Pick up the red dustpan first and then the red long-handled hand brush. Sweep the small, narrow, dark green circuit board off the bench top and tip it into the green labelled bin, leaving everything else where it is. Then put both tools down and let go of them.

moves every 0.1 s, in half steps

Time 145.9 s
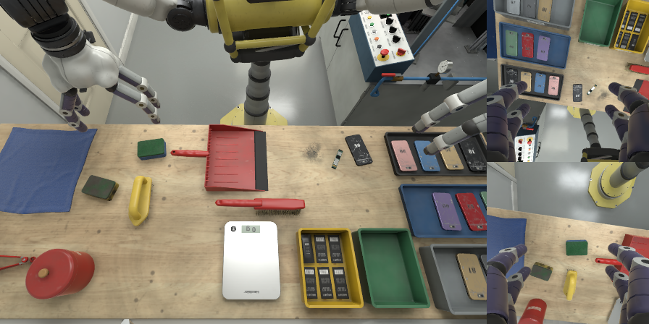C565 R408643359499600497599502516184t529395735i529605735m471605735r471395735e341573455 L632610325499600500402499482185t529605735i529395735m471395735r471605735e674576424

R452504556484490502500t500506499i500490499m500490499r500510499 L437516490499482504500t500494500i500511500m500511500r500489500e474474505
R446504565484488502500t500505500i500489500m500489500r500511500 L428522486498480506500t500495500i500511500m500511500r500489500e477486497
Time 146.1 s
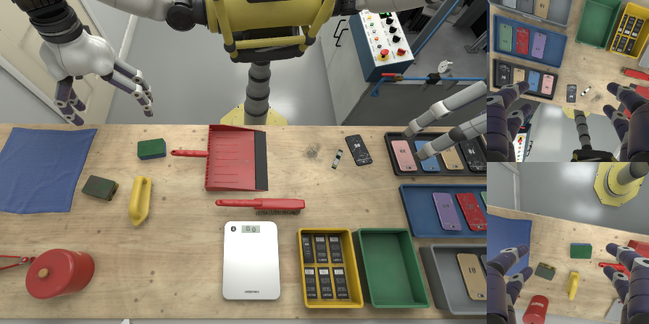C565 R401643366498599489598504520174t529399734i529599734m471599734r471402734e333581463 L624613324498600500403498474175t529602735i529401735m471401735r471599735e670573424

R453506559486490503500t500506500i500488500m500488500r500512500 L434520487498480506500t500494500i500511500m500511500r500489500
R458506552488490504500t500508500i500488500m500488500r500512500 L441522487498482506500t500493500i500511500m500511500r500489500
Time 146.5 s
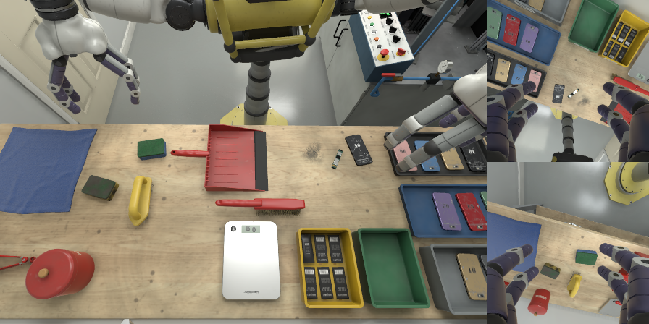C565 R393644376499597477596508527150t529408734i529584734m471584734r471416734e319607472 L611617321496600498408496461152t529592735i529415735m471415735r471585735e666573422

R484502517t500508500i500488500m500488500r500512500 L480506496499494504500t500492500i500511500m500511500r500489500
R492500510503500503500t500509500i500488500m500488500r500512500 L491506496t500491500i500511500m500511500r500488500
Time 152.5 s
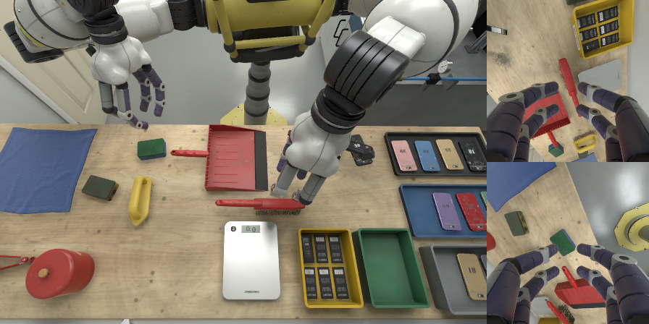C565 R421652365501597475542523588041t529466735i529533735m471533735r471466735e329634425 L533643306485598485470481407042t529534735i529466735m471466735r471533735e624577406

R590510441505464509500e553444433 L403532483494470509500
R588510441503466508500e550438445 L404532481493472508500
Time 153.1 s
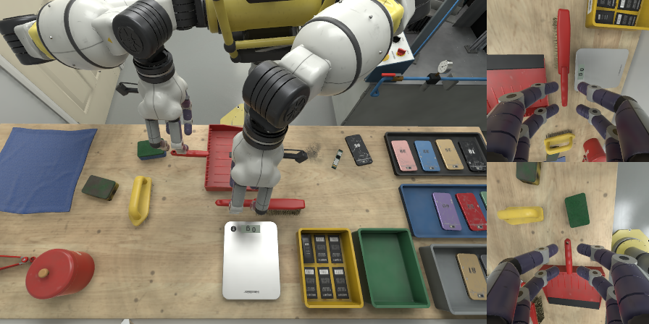C565 R450659346496599485502515599041t529466735i529533735m471533735r471466735e350615403 L501656300486597478501478402042t529534735i529466735m471466735r471533735e597584403

R530538484 L461540491
R513532494495498496500 L475530497
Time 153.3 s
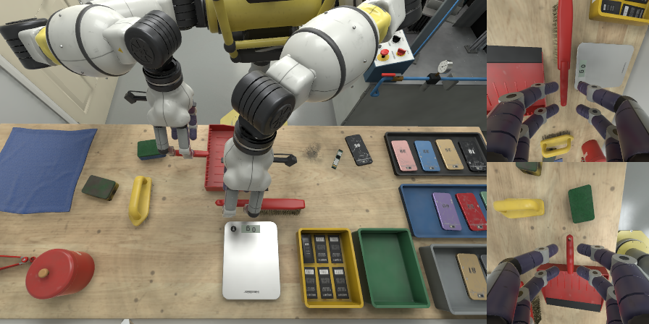C565 R453663345496599484500516599041t529466734i529533735m471533735r471466735e352616400 L498660300486596477503477403042t529534735i529466735m471466735r471533735e593587402

R503518499 L490512498
R500508500 L498504499
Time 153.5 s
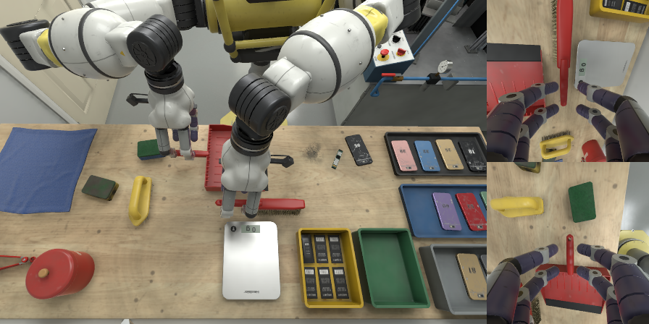C565 R453665345497599483500517599041t529466734i529533735m471533735r471466735e352617400 L497662299485596476503476403042t529534735i529466735m471466735r471533735e593587402

L503500499499500502500
hold
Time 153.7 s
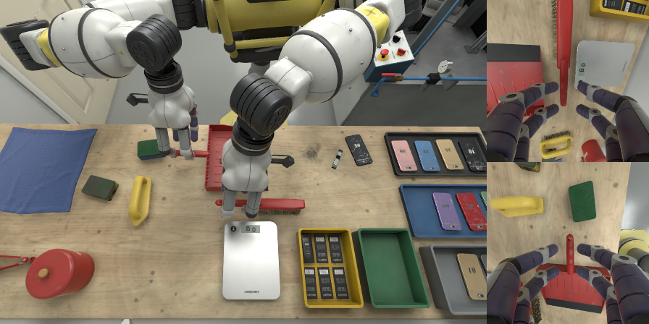C565 R453665345498599483500517599041t529466734i529533735m471533735r471466735e351618401 L497662299485596476503476403042t529534735i529466735m471466735r471533735e593587402

hold
R500510500
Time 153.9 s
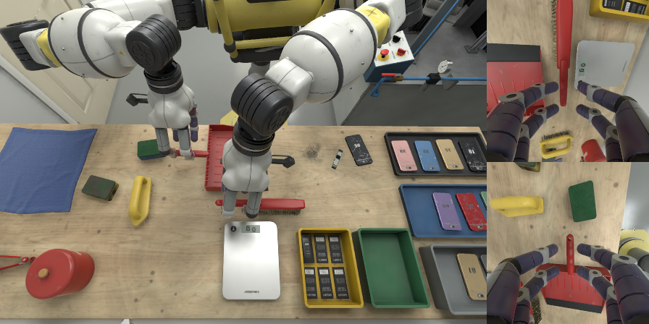C565 R453665344498598483500517599041t529466734i529533735m471533735r471466735e351618401 L497662299485596476503476403042t529534735i529466735m471466735r471533735e594587402

R500522500
R499538497
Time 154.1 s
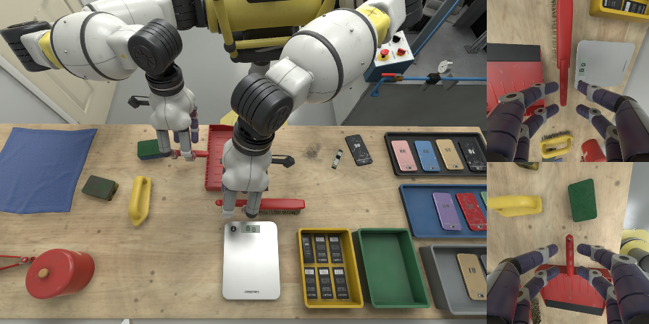C565 R453668344498598483501517598041t529466734i529533735m471533735r471466735e351619401 L497662299485596476503476403042t529534735i529466735m471466735r471533735e594587402

R499550497t500505500i500495500m500495500r500505500
R500546500
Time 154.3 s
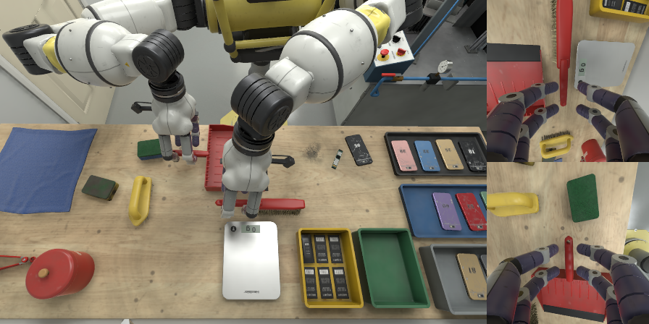C565 R453674344498599483500517599037t529469734i529531735m471531735r471468735e350622401 L497662299485596476503476403042t529534735i529466735m471466735r471533735e594587402

R500534500t500505500i500495500m500495500r500505500e491510505
R500516500t500504499i500493498m500493498r500507498
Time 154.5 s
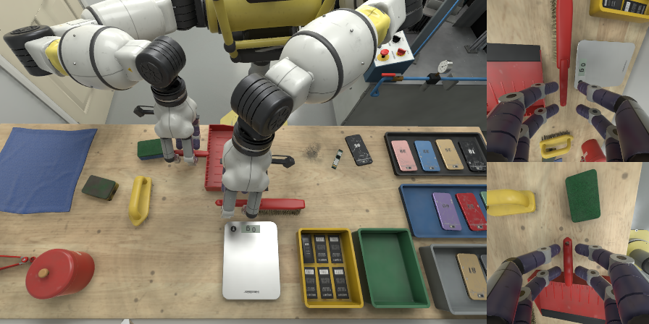C565 R453677344498599483500517599031t529472734i529528735m471528735r471471735e349623401 L497662299485596476503476403042t529534735i529466735m471466735r471533735e594587402

Rt500501500i500499500m500499500r500501500
hold
Rt500504501i500497501m500497501r500503501
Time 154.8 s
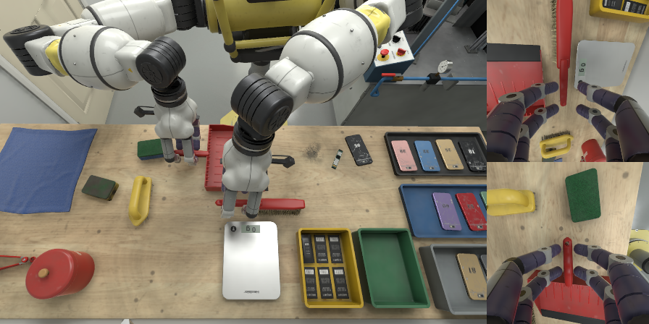C565 R453677344498598483500517599028t529473734i529526734m471526734r471474734e349623401 L497662299485596476503476403042t529534735i529466735m471466735r471533735e594587402

hold
Rt500505500i500495500m500495500r500505500
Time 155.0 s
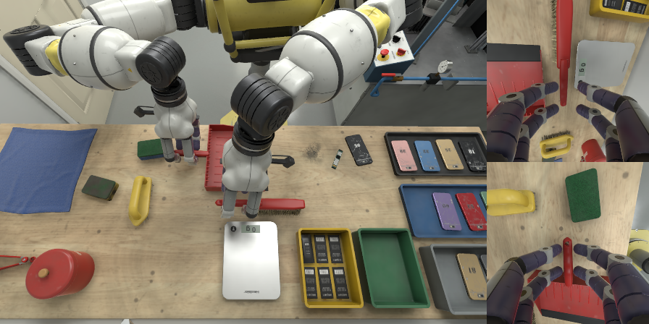C565 R453677344498598483500517599023t529476735i529524735m471524735r471475735e349623401 L497662299485596476503476403042t529534735i529466735m471466735r471533735e594587402

Rt500506500i500494500m500494500r500505500
Rt500501500i500499500m500499500r500505500
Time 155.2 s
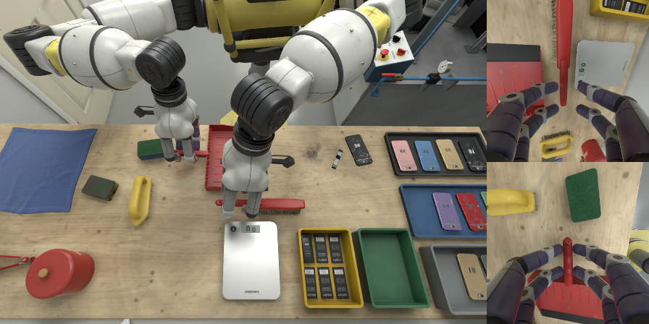C565 R453677344498598483500517599019t529478735i529523735m471523735r471477735e349623401 L497662299485596476503476403042t529534735i529466735m471466735r471533735e594587402

Rt500505498i500493498m500493498r500506498
Rt500515493i500479491m500479491r500520491
Rt500524489i500466484m500465484r500533484
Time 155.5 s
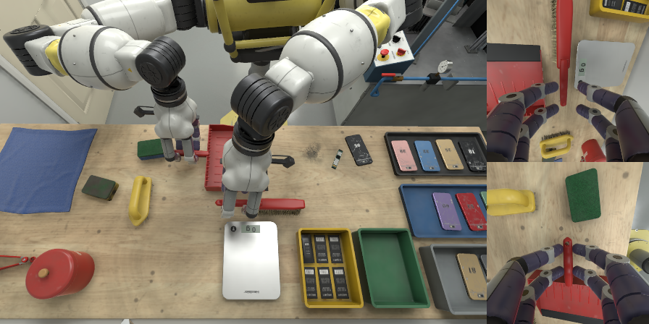C565 R453677344498598483500517599019t529478735i529522735m471523735r471478735e349623401 L497662299485596476503476403042t529534735i529466735m471466735r471533735e594587402

Rt500526488i500462481m500462481r500537482
Rr500536482
hold
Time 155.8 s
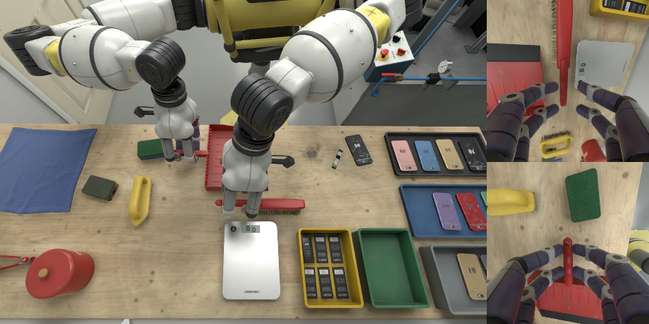C565 R453677344498599483500517599016t529480734i529521734m471521734r471480734e349623401 L497662299485596476503476403042t529534735i529466735m471466735r471533735e594587402

hold
R501494509
R499488519501500498500 L500502500
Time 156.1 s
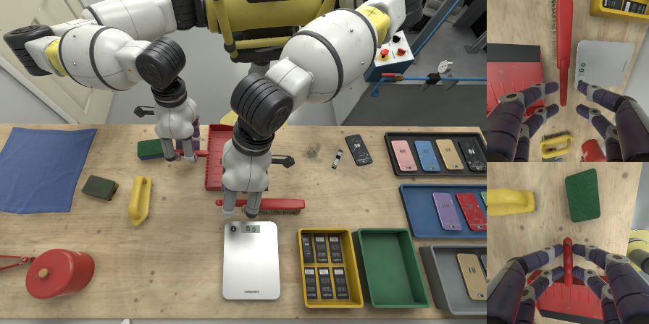C565 R453677345498599483500517599016t529480734i529521734m471521734r471480734e349623401 L497662299485596476503476403042t529534735i529466735m471466735r471533735e594587402

R500480532 L500510500
R500474543503500499500 L500524500
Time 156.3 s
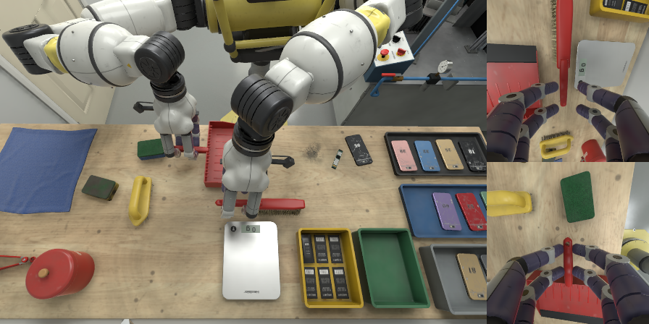C565 R453675348498599484500516599016t529480734i529521734m471521734r471480734e348622402 L497663299485596476503476403042t529534735i529466735m471466735r471533735e594587402

R499470545505500498500 L502542501
R500472543 L503552499t500495500i500505500m500505500r500495500
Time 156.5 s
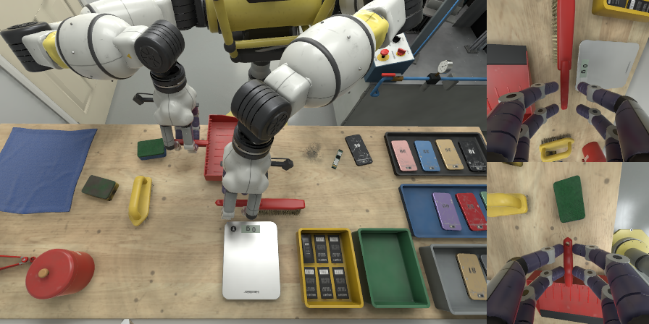C565 R453672353498599485501516599016t529480734i529521734m471521734r471480734e348621403 L497667299485596476503476403042t529534735i529466735m471466735r471533735e595589401

R501478535506498496500 L500546500
R501484524 L502530501t500495500i500505500m500505500r500495500
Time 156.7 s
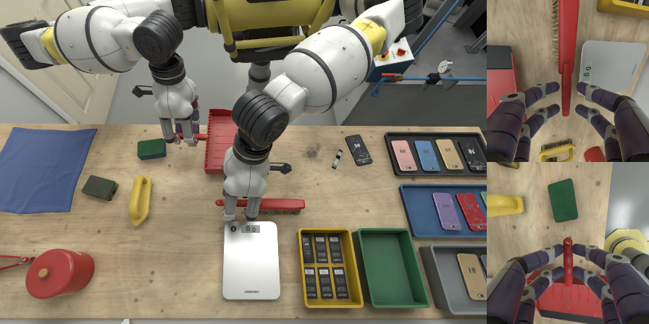C565 R453670357499599485500515599016t529480734i529521734m471521734r471480734e347620404 L497673299485596476503476403035t529530735i529470735m471470735r471530735e596590400

R499492513e494492509 L502514501t500495499i500508498m500508498r500492498
Lt500499500i500502500m500502500r500499500
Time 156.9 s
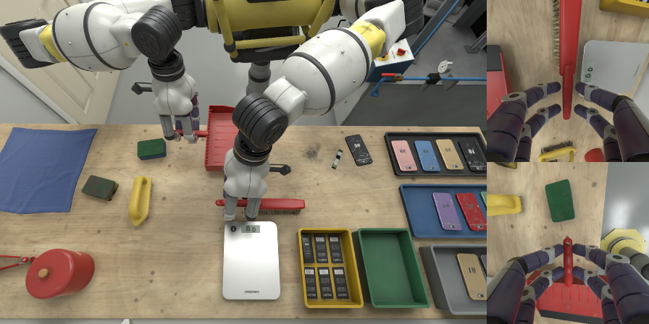C565 R453669359499599486500514599016t529480734i529521734m471521734r471480734e347620405 L497674299485596476503476403032t529528735i529471735m471471735r471528734e596591400

hold
Lt500496500i500503501m500503501r500497501
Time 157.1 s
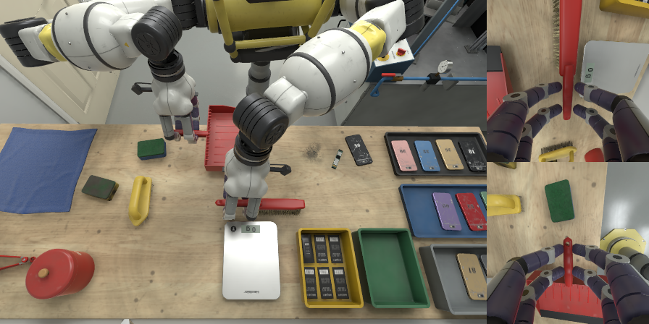C565 R453669359499599487500513599016t529480734i529521734m471521734r471480734e347619405 L497674299485596476503476403028t529527734i529474734m471474734r471526734e597591400

Li500504500
Lt500495500i500505500m500505500
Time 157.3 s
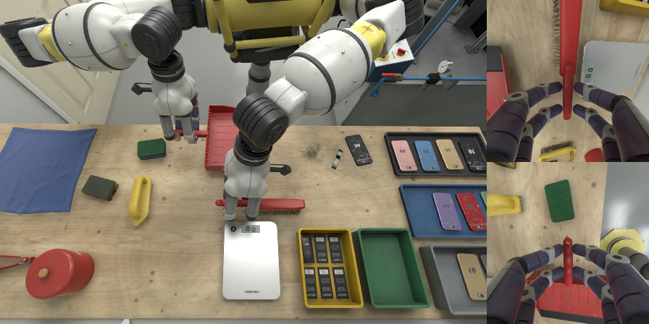C565 R453669359499599487500513599016t529480734i529521734m471521734r471480734e347619405 L497674299485596476503476403025t529525734i529475735m471475735r471525735e597591400

R500498500500500496500 Lt500496500i500501500m500506500r500499500
Lt500496498i500508497m500508497r500493497
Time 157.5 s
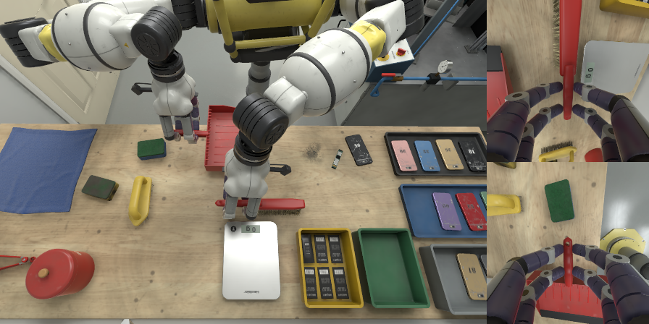C565 R453669359499599487500513599016t529480734i529521734m471521734r471480734e346619405 L497674299485596476503476403021t529523735i529476735m471477735r471524735e596591400

Lt500487494i500522491m500521491r500478491
Lt500478489i500535483m500534483r500465483
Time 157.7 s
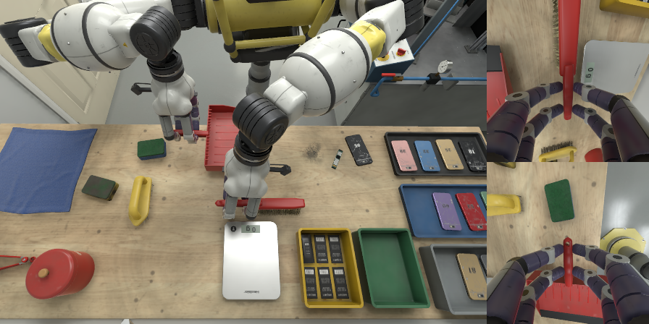C565 R453669359500599487500513599016t529480734i529521734m471521734r471480734e346619405 L497674299485596476503476403018t529521734i529478734m471479735r471522734e596591400

Lt500476489i500538481m500537481r500462482
L500498500r500464484
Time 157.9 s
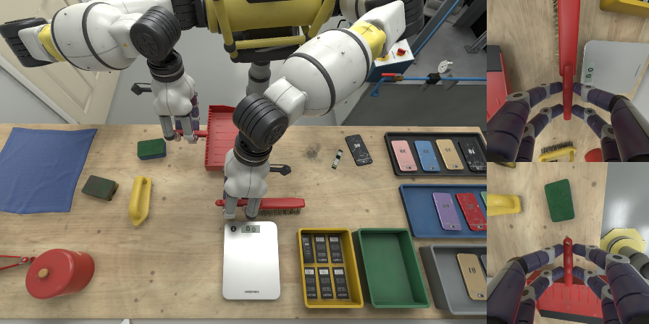C565 R453669359500599487500513599016t529480734i529521734m471521734r471480734e346619405 L497674299485596476503476403016t529520732i529478734m471479734r471520733e596591400

Lm500537481r500465484
hold
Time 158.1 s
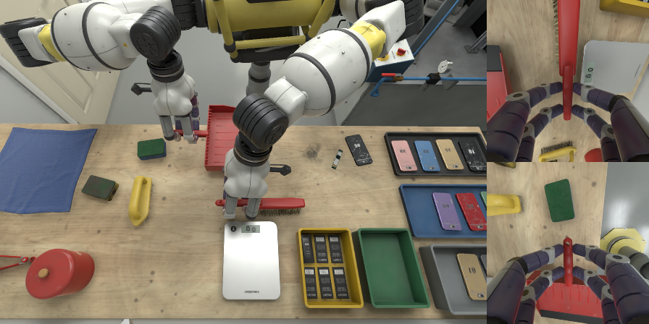C565 R453669359500599487500513599016t529480734i529521734m471521734r471480734e346619405 L497674299485596476503476403016t529519733i529478734m471479734r471520733e596591400

hold
L500486500
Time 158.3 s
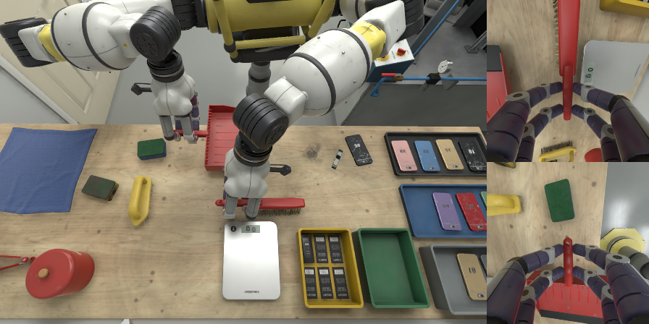C565 R453669359500599487500513599016t529480734i529521734m471521734r471480734e346619405 L497674299485596476503476403016t529519733i529478734m471479734r471520733e596591400

L501470503
L509452510500506500500
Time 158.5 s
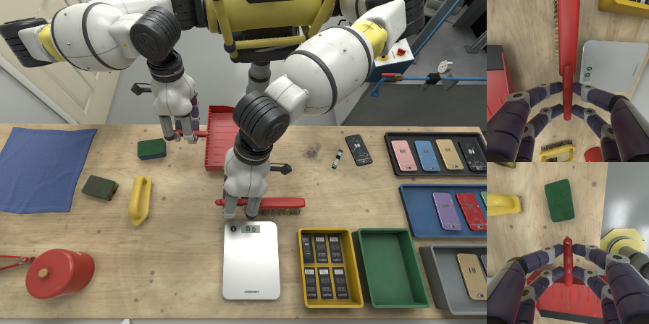C565 R453669359500599487500513599016t529480734i529521734m471521734r471480734e346619405 L497672299484596476503476403016t529519733i529478734m471479734r471520733e597590400

L515440521501512498500
L529442535501522496500
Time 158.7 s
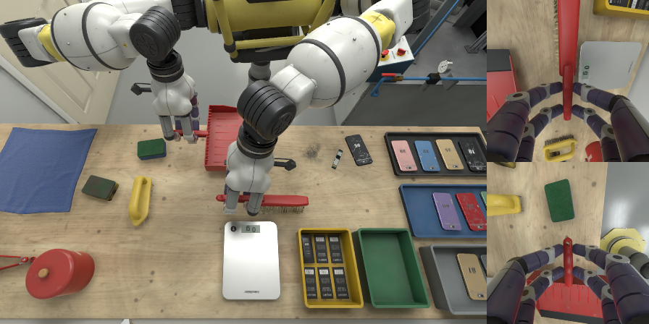C565 R453669359500599487500513599016t529480734i529521734m471521734r471480734e346619405 L499665301483596476499476403016t529519733i529478734m471479734r471520733e600587401

L536454549502530494500
L547466555501536496500
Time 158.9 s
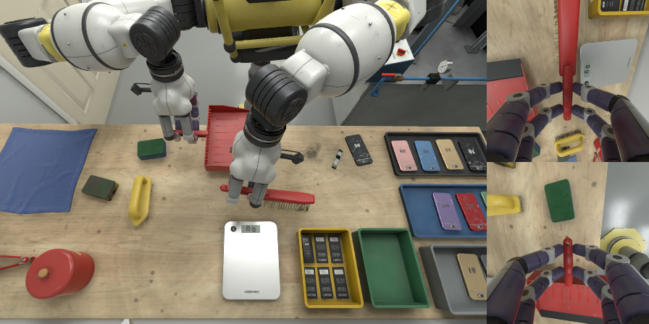C565 R453669359500599487500513599016t529480734i529521734m471521734r471480734e346620405 L503660307482596478488476404016t529519733i529478734m471479734r471520733e607583403

L549478556503538497500e574480510
L553490556506538496500
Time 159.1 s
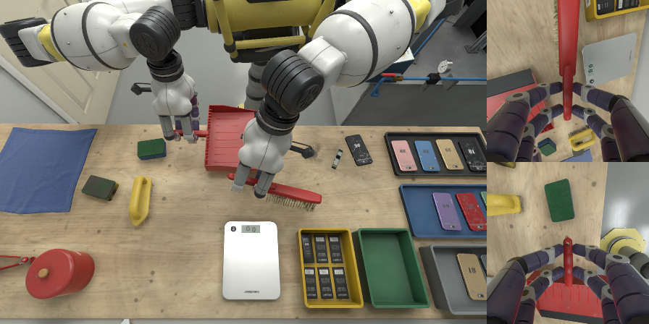C565 R453669359500599487500513599016t529480734i529521734m471521734r471480734e346620405 L508658313480596480474475407016t529519733i529478734m471479734r471520733e616580404

L555498556507538494500
L558502554507538494500
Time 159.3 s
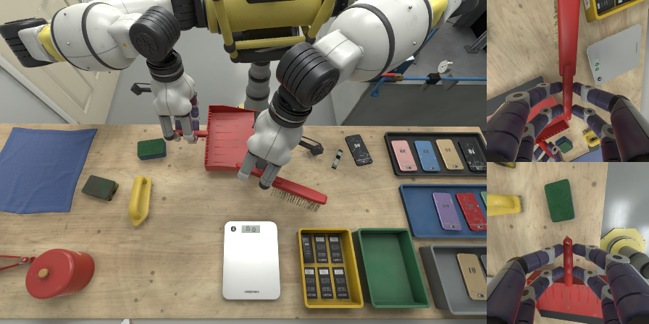C565 R453669359500599487500513599016t529480734i529521734m471521734r471480734e346620405 L514657319478596484460476412016t529519733i529478734m471479734r471520733e625579405

Rt500524489i500462481m500462481 L562504551507536494500
L562506549507536494500
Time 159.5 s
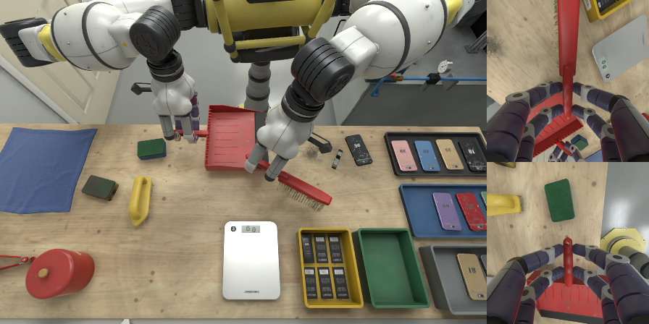C565 R453669359500599487500513599016t529480734i529521734m471521734r471480734e346620405 L520658325478597487448477418016t529519733i529478734m471479734r471520733e634580406

L566506550507538494500t500479491i500538481m500538481r500466485
L568504546507538494500
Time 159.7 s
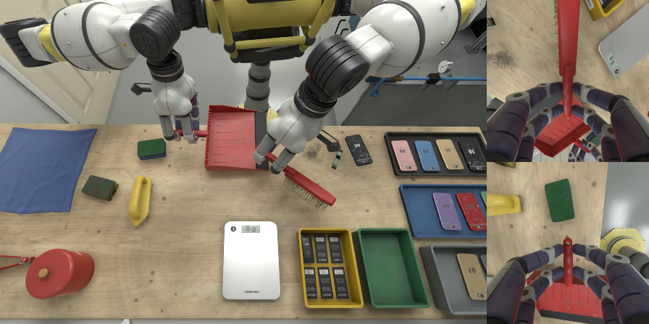C565 R453669359500599487500513599016t529480734i529521734m471521734r471480734e346620405 L525658329477597490439478424016t529519733i529478734m471479734r471520733e642582407

L571504543507536494500e557512508
L572504542507536494500e555514509
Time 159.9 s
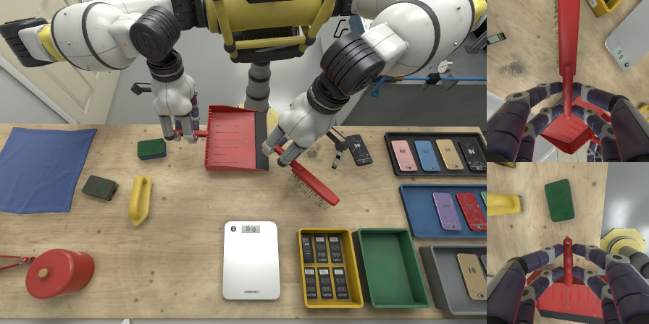C565 R453669359500599487500513599016t529480734i529521734m471521734r471480734e346620405 L535659336478597495426480435016t529520733i529478734m471479734r471520733e650583408

R502498501 L572502540505538493500e554516511
R513496499500502500500 L574504536505538493500e549518511
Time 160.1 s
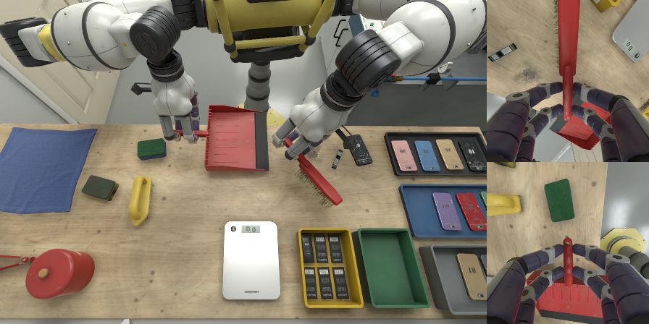C565 R453669359500599487500513599016t529480734i529521734m471521734r471480734e346620405 L543659341478598499417481447016t529520733i529478734m471479734r471520733e657585409

R528494494501502503500 L575504532505536493500e548518510
R551490490500502504500 L578502531505536493500e545516512
